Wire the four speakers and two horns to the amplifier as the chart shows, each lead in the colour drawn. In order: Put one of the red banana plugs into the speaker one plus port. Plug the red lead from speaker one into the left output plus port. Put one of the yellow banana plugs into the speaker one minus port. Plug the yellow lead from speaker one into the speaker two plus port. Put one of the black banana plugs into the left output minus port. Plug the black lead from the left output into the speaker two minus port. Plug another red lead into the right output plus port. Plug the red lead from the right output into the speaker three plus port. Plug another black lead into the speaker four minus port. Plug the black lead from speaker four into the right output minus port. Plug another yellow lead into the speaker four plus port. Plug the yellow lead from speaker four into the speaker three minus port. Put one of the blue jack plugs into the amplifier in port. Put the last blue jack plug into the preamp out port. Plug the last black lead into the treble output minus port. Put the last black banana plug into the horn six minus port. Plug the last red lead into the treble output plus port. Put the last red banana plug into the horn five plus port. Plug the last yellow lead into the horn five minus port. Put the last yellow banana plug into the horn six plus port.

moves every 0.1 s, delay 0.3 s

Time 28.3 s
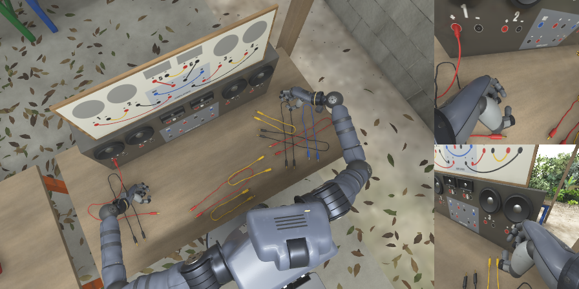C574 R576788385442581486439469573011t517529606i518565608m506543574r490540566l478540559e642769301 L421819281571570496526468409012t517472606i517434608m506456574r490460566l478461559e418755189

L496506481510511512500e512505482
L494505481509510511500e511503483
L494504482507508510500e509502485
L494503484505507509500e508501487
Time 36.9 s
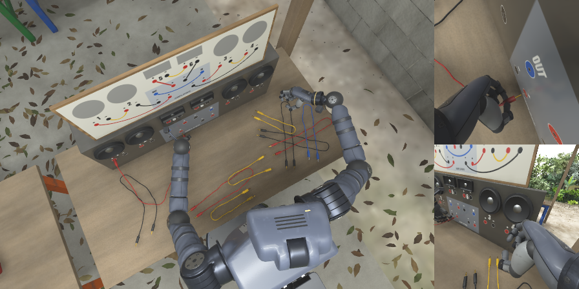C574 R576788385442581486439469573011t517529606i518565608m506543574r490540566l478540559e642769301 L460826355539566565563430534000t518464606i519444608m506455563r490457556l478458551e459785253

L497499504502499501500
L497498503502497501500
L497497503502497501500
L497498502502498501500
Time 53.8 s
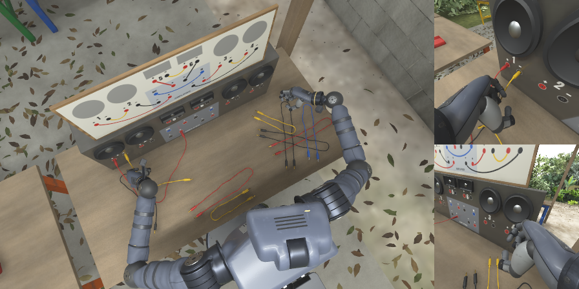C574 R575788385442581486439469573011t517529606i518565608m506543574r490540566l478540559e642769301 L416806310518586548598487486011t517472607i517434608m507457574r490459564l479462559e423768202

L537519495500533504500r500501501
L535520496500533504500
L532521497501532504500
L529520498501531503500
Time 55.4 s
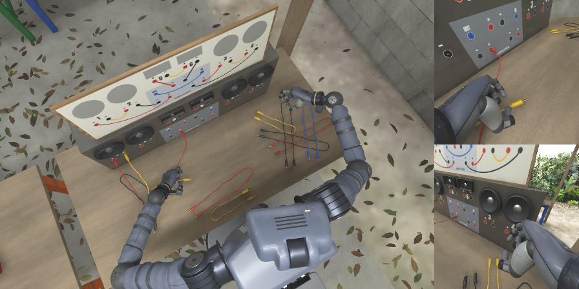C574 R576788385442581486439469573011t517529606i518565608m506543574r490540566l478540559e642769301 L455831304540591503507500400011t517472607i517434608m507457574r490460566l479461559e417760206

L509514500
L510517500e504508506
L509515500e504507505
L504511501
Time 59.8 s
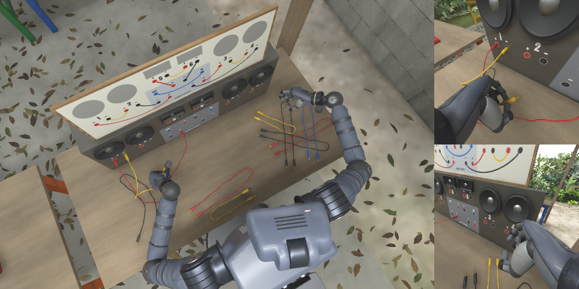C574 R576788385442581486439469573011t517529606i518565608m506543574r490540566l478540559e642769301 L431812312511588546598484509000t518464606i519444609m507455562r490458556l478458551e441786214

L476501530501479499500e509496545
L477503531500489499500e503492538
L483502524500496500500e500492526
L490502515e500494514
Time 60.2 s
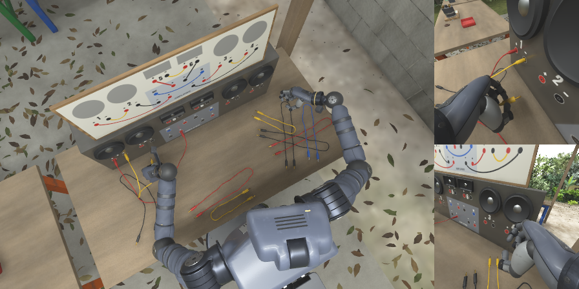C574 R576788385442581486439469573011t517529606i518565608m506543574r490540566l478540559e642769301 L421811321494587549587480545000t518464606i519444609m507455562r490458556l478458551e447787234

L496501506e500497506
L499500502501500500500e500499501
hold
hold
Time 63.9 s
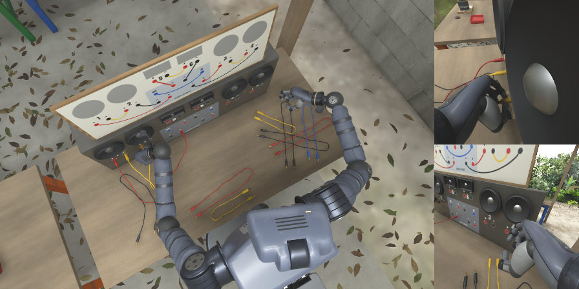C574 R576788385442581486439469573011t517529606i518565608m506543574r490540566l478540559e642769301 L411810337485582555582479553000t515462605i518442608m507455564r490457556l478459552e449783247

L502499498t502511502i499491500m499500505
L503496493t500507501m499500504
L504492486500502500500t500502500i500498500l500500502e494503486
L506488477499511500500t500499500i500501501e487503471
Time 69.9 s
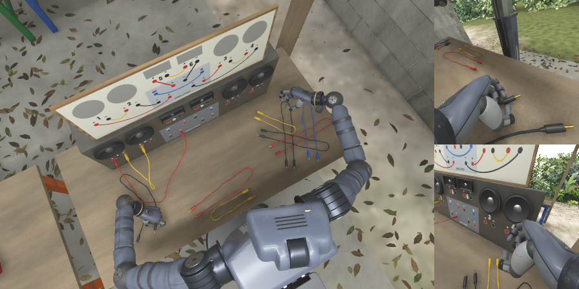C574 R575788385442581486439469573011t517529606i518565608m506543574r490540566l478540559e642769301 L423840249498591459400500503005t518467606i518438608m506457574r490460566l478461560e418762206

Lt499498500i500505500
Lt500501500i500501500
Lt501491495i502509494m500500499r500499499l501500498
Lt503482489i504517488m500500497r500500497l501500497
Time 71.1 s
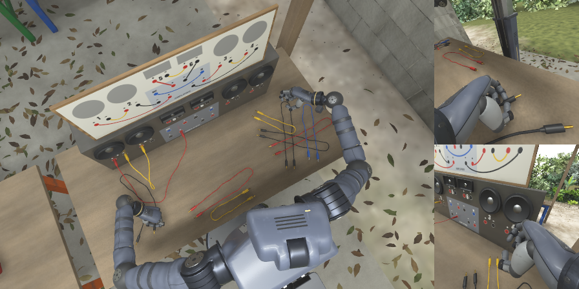C574 R576788385442581486439469573011t517529606i518565608m506543574r490540566l478540559e642769301 L424840249499591459400500503000t518464606i519444608m506457567r490460560l479460554e418762206

L500500500r500499498l500499498
Lm500499498r500499498
hold
hold
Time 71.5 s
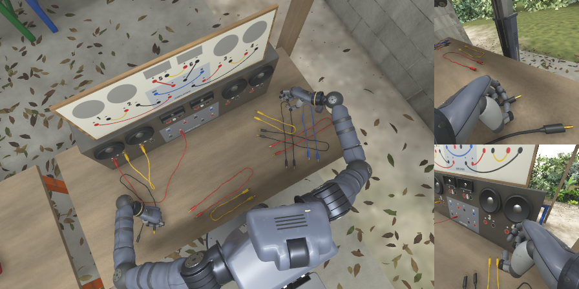C574 R576788385442581486439469573011t517529606i518565608m506543574r490540566l478540559e642769301 L424839249498591459400500503000t518465606i519444608m506457564r490459557l479460552e418762206

L500499500m500499499r499499499l500499500
L501495501500497500500
L501491503500494501500
L503489505500486502500
L505488507500478503500
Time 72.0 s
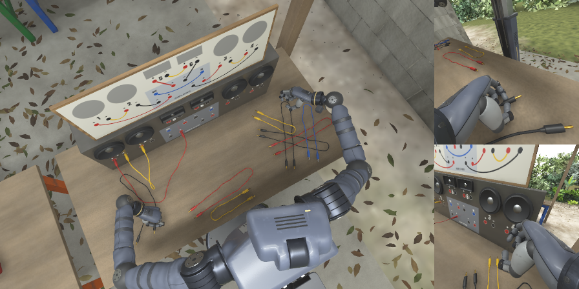C574 R575788385442581486439469573011t517529606i518565608m506543574r490540566l478540559e642769301 L424839249499591459400500502000t518465606i519444608m506455562r490458556l478459551e418762205

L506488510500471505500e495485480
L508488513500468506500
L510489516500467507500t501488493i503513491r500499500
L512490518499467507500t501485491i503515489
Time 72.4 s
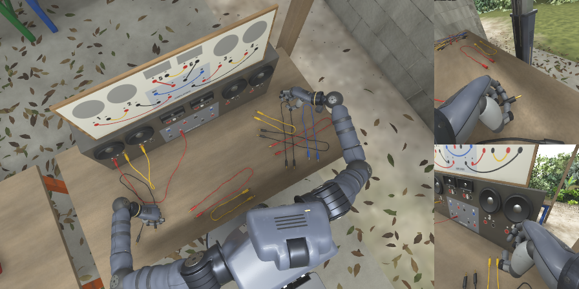C574 R575788385442581486439469573011t517529606i518565608m506543574r490540566l478540559e642769301 L426834252506592460404495472000t518465606i519444608m506455562r490458556l478459551e417758199

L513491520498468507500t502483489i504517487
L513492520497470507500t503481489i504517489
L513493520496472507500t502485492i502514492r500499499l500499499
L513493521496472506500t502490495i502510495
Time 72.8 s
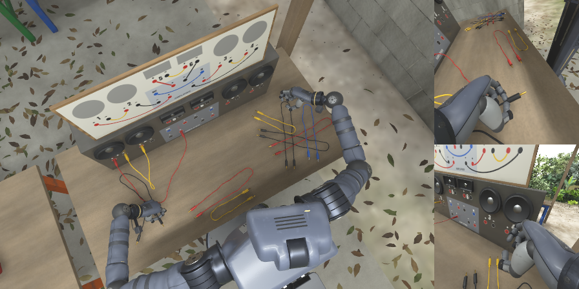C574 R576788385442581486439469573011t517529606i518565608m506543574r490540566l478540559e642769301 L432829261516592464433483427000t518462604i520447605m506455562r490457556l478459551e416752192

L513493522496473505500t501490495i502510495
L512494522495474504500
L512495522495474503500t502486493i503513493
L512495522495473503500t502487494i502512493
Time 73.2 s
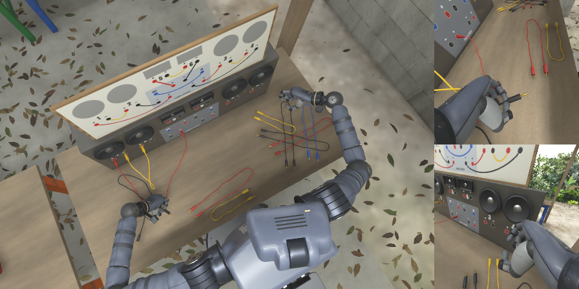C574 R576788385442581486439469573011t517529606i518565608m506543574r490540566l478540559e642769301 L437826270522591466469473409000t517462605i519447607m506455562r490456555l478458550e415750190

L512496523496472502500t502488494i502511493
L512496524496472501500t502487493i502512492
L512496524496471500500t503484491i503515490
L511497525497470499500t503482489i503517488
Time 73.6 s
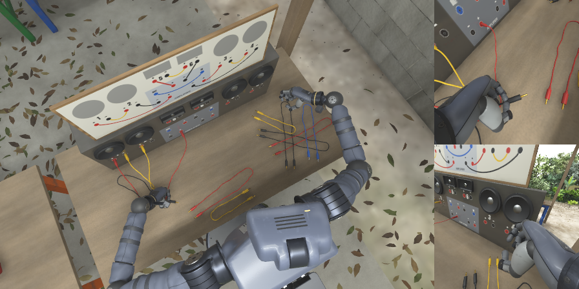C574 R575788385442581486439469573011t517529606i518565608m506543574r490540566l478540559e642769301 L442824279530590469503467406000t517462606i520447608m506455562r490456555l478458550e416754194

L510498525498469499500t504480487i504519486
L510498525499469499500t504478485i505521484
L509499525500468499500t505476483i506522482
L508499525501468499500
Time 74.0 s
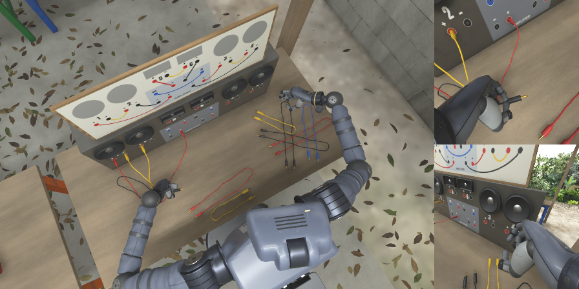C574 R575788385442581486439469573011t517529606i518565608m506543574r490540566l478540559e642769301 L448823292543589484547462420000t517461605i519447607m506455562r490456555l478458550e420763200

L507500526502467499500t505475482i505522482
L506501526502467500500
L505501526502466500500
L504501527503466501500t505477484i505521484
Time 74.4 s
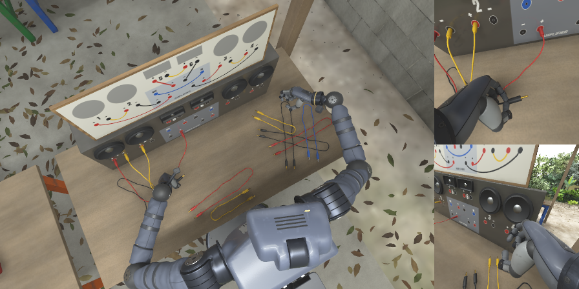C574 R576788385442581486439469573011t517529606i518565608m506543574r490540566l478540559e642769301 L451822302547588504575463445000t516461606i519448607m506455562r490456555l478458550e427774207

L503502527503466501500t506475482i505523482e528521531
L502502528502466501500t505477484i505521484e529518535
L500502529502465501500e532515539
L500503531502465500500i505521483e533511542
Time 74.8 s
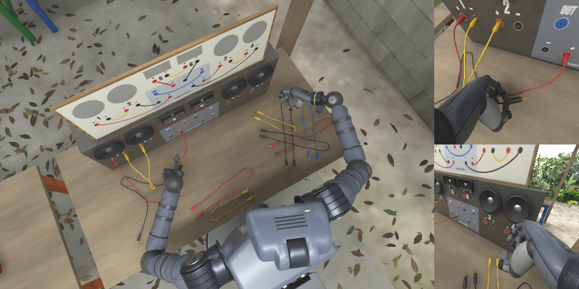C574 R576788385442581486439469573011t517529606i518565608m506543574r490540566l478540559e642769301 L452823316536587532593464493000t516461606i519448607m506455562r490456555l478458550e439785219

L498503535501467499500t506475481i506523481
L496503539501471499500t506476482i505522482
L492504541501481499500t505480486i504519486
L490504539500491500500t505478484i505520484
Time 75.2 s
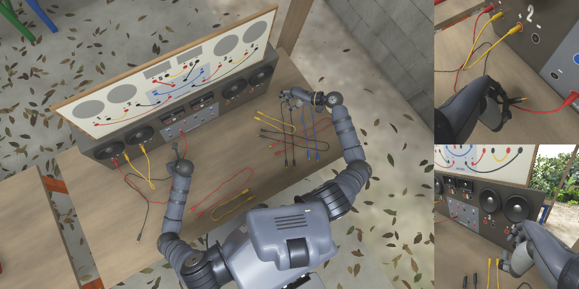C574 R576788385442581486439469573011t517529606i518565608m506543574r490540566l478540559e642769301 L451824329518587546587464533000t516461606i519448607m506455562r490456555l478458550e453789237

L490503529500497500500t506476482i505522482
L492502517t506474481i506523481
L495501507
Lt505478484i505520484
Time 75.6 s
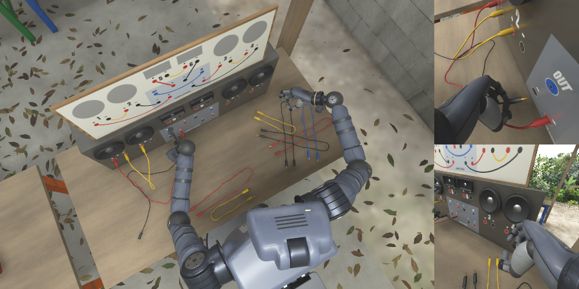C574 R576788386442581486439469573011t517529606i518565608m506543574r490540566l478540559e642769301 L447826346510586549579463549000t516461606i519448607m506455562r490456555l478458550e460785254

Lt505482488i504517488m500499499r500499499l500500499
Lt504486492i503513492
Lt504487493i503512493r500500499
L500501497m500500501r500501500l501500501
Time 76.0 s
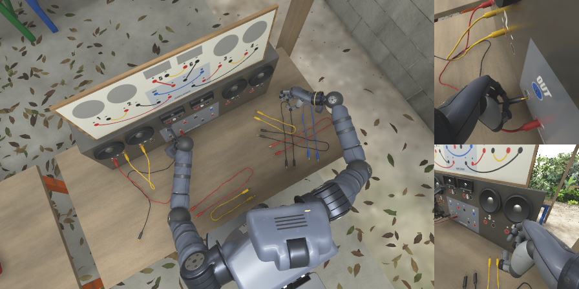C574 R576788385442581486439469573011t517529606i518565608m506543574r490540566l478540559e642769301 L446826347510586549579463549000t516462606i519448608m506454561r490456555l478458550e460784256

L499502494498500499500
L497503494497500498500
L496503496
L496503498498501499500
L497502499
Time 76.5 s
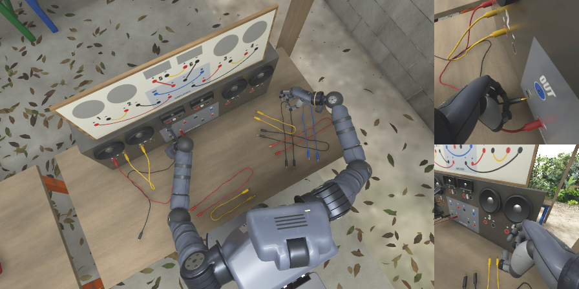C574 R576788385442581486439469573011t517529606i518565608m506543574r490540566l478540559e642769301 L446827345511587548579463549000t516462607i519448608m506454562r490457555l478458550e459784255

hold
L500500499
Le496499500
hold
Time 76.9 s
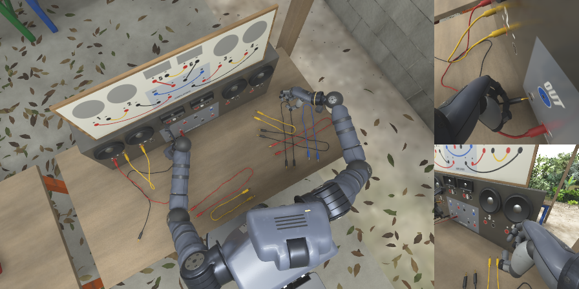C574 R576788385442581486439469573011t517529606i518565608m506543574r490540566l478540559e642769301 L445828345513588546579463549000t516462607i519448608m506454562r490457555l478458550e459784255

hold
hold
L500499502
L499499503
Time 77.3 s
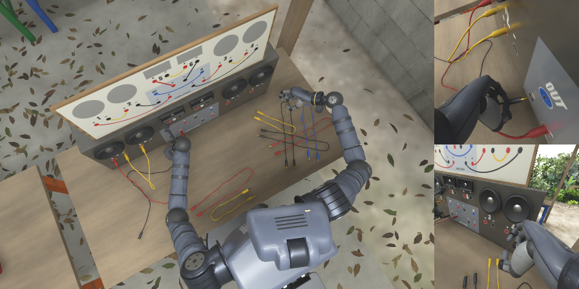C574 R575788385442581486439469573011t517529606i518565608m506543574r490540566l478540559e642769301 L445828344513588546579463549000t516462607i519448608m506454562r490457555l478458550e458784255

L498499504
L498500504500499500500
L499499503501499501500
L501497503502499501500
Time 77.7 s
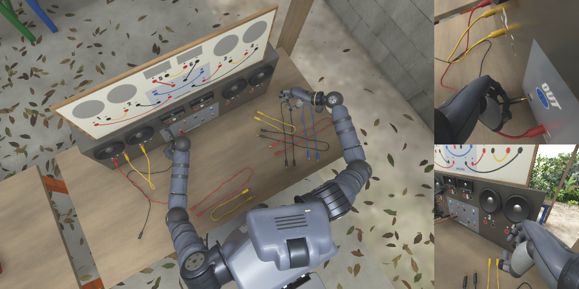C574 R576788385442581486439469573011t517529606i518565608m506543574r490540566l478540559e642769301 L444828346513588546579463549000t516462607i519448608m506454562r490457555l478458550e458783256

L501496503503499501500
L501495504503499502500t504485491i503514491r500500501
L500494504503498502500t504482489i504516489
L500494505503498502500t505479486i505519485
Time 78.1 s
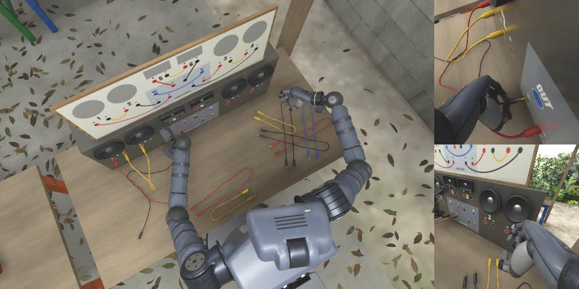C574 R576788385442581486439469573011t517529606i518565608m506543574r490540566l478540559e642769301 L445827347511587548578463550000t516462607i519448608m506454562r490457555l478458550e458783256

L500495505t505476483i505521483
L499502500499501499500t506474480i506523480
hold
hold
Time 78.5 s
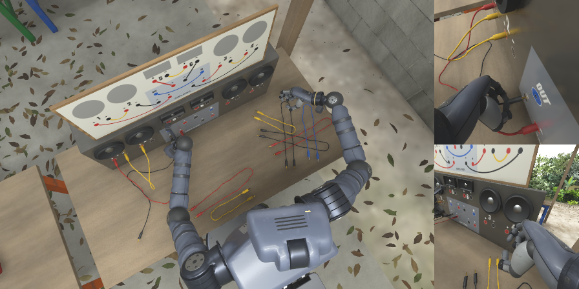C574 R576788385442581486439469573011t517529606i518565608m506543574r490540566l478540559e642769301 L445825348508586551578463550000t516462607i519448609m506454562r490457556l478458551e459783256

hold
hold
hold
L500498501501499501500t506474479i506524479
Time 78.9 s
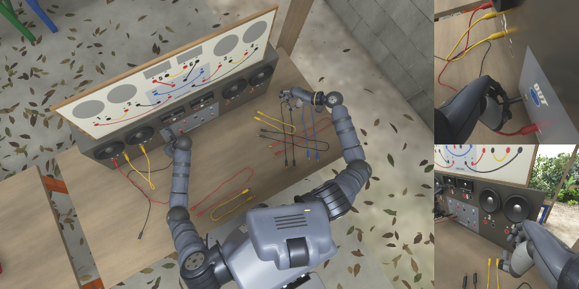C574 R576788385442581486439469573011t517529606i518565608m506543574r490540566l478540559e642769301 L445826348509586550578463550000t516461607i519448608m506454562r490457556l478458551e459783257

L500496502503498502500
L499496504505497503500t506475481i506523481
L498497506505496503500i506523480
L498497508504497503500t506474479i506524479
L497496509503497502500
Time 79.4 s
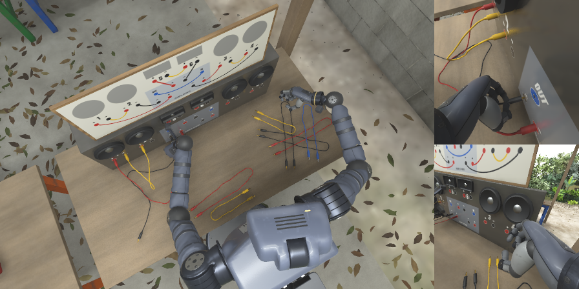C574 R575788385442581486439469573011t517529606i518565608m506543574r490540566l478540559e642769301 L445826348506585552577463551000t516461607i519448608m506454562r490457556l478458551e459784256

L495495511502498501500
L494495513501499500500
L493495514
L493496514
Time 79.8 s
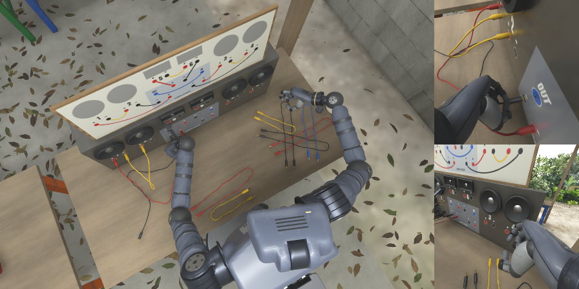C574 R576787385442581486439469573011t517529606i518565608m506543574r490540566l478540559e642769301 L444826348502584554576464554000t515461607i519447608m506454562r490457556l478458551e461783257

hold
L493495514
L493495514502500501500
hold
hold
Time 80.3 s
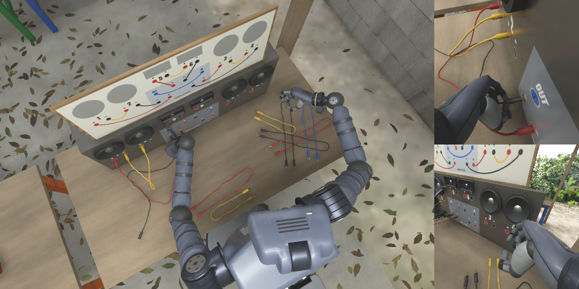C574 R576787384442581486439468573011t517529606i518565608m506543574r490540566l478540559e642769301 L444826349502584554575463555000t515461607i519447608m506454562r490457556l478458551e461783258

L494494514
hold
L495494514
L496495512
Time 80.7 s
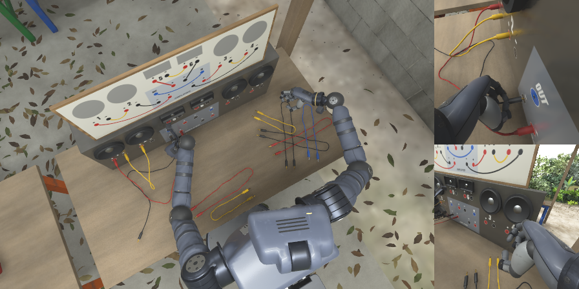C574 R576787385442581486439468573011t517529606i518565608m506543574r490540566l478540559e642769301 L444825349501584554575464555000t515460607i519447608m506454562r490457556l478458551e461783258

L495495513
L494495514
hold
L494495515
